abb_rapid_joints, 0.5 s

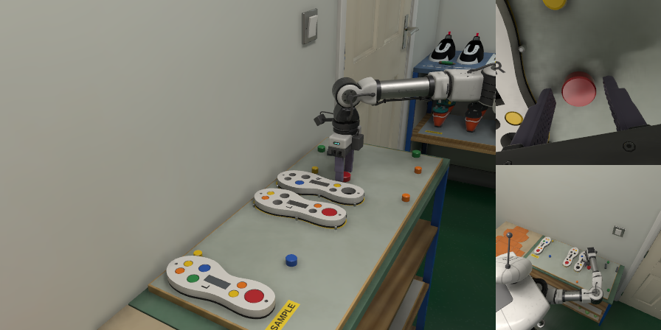R joints 47 94 -91 105 -86 89 -147, 731 50 41, -1 0 -100, 42 -91 0, 52. Torso joints 570. Base. Camera -97 833 623, 78 -45 -44, -53 -85 -5
MoveAbsJ [46.5,93.6,-90.7,104.8,-86.5,88.7,-146.8], vmax, fine, tool0;
g_MoveTo 52.5;
Set_torso [570.1];
Set_base [0.0,0.0,0.0];

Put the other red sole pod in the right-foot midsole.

MoveAbsJ [46.5,93.3,-91.0,104.8,-86.7,88.5,-146.8], vmax, fine, tool0;
g_MoveTo 26.5;
Set_base [-0.1,-0.2,0.0];
